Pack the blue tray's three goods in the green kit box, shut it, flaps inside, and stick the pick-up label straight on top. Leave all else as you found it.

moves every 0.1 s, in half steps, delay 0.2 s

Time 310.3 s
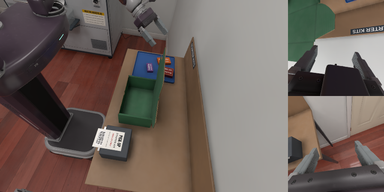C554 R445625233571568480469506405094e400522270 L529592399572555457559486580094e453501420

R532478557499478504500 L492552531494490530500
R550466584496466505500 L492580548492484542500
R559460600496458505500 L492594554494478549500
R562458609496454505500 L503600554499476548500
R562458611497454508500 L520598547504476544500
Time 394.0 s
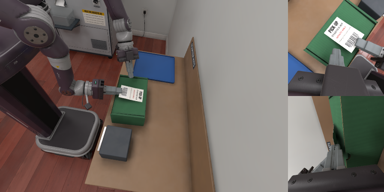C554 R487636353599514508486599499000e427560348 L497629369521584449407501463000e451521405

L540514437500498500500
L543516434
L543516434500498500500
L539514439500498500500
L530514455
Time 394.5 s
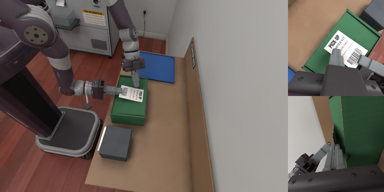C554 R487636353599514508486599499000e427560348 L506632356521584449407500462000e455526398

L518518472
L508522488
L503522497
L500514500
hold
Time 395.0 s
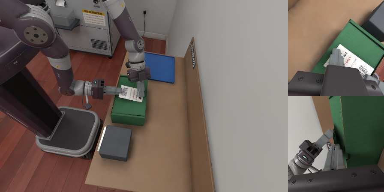C554 R487636353599514508486599499000e427560348 L511638348521584450408500462000e458535392

hold
R496496501500498500513
R496492501 L500504500
hold
R494494498
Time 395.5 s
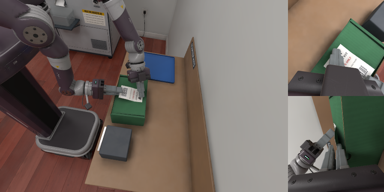C554 R487636353599514508486599499013e428560348 L511638348521584449408500461000e458536392

R472494497
R449494496
R448508497499500504500
R460528501498500512500
R475552506498500518500
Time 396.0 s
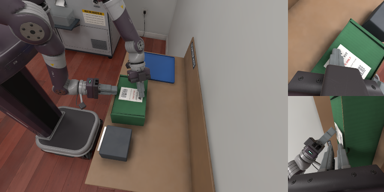C554 R480635352599515509485599499013e426558349 L512638348521584449408500461000e458536392

R488564511499500523500
R501552509498500518500
R509530505498500512500 L496504501
R508512501 L487504500
L474504502
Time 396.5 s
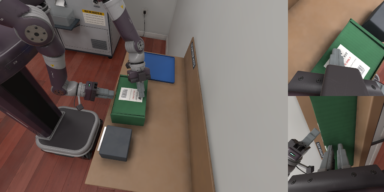C554 R477648354595529508471596497013e424562352 L512638348521584449408500461000e458536392

L454506504
R500498500 L442506504
L434506503501500503500
L433506505
L435506506
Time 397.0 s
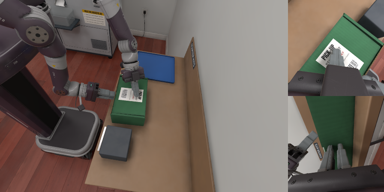C554 R477649354595531508469595497013e425562352 L504638348522583449408501461000e455533391

L444504504
L463496502
L494486498
L539480484
L575482470
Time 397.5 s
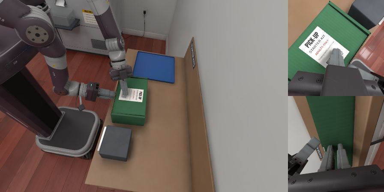C554 R478648354595531508470595497013e425562352 L492638350522584450408501461000e448530391

L590494463
L585504465
L556512479
L522512492
L490508499
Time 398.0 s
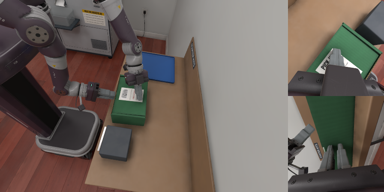C554 R478648354595531508469595497013e425562352 L511637342521584450408500461000e457534388

L470506501
L451506502
L440506503
L434506503
L433506505
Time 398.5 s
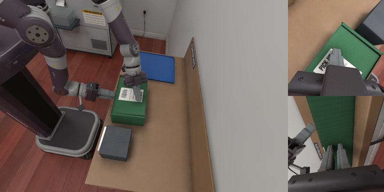C554 R477649354595531508469595497013e425562352 L506638342522583449408501461000e456535387

L435506506
L441504506
L463496502
L494486504
L544480521
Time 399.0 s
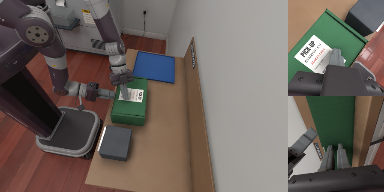C554 R478648354595531508470595497013e425562352 L492639343522583450408501461000e449531387

L578482543
L595494555
L592504554
L559512532
L521514511
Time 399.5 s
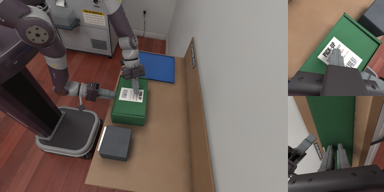C554 R478648354595531508469595497013e425562352 L507636352521584450408500461000e456530392

L489508501
L468504500
L451506501
L440506503
L434506503
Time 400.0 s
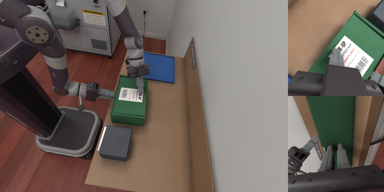C554 R477648354595531508470595497013e425562352 L510638355522584450408501461000e459534395

L432506502
L434506501
L441506501
L460504501
L479504499
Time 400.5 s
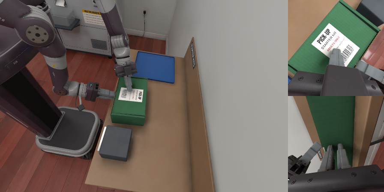C554 R477648354595531508469595497013e425562352 L495639356523583450408501460000e453529395

hold
hold
R488478498500500500512 L496478501501500503525e485484506
R476454490499500502500 L496452505
R479440468499498508500 L499442523
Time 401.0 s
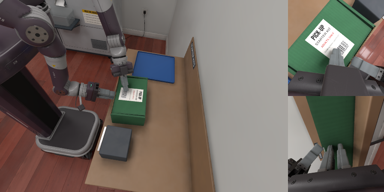C554 R477648354595531508469595497018e425562352 L492639356522584450408500461000e451528395

R489442439499498516500 L495452547
R499438415497496522500 L497458565
R503434402497496527500 L500460576
R503430398497496528500 L499458580
R499430396497496528500 L498456582
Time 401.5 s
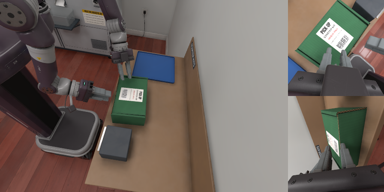C554 R474633341590543510457590495025e427543340 L492627367521584450408500461025e447518402

R499428396497496528500 L498456582
R498428398497494528500 L498458582500500500500
R499432401495494528500 L499460578
R499438407496496526500 L499464571
R499450426496498520500 L499472559
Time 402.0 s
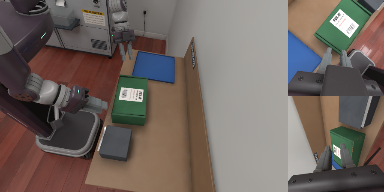C554 R474615314576564512437577490025e421513312 L492616388522584450408500461025e445508416

R499464447497500516500 L499480542
R499478470 L499488521
hold
R499498497
hold
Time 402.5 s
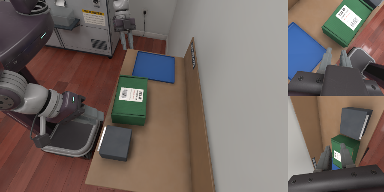C554 R474606300566574512427567488025e413499304 L492610399521584450408500461025e442504424

L497498501
hold
hold
hold
hold
hold
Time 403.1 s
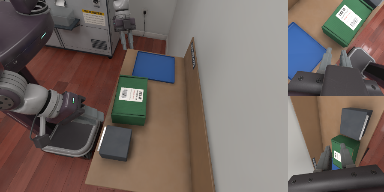C554 R474606300566574512427567488025e413498304 L492610400521584450408500461025e442504424

hold
hold
hold
hold
hold
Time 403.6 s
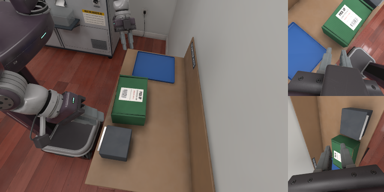C554 R474606300566574512427567488025e413498304 L492610399521584450408500461025e442504424

done
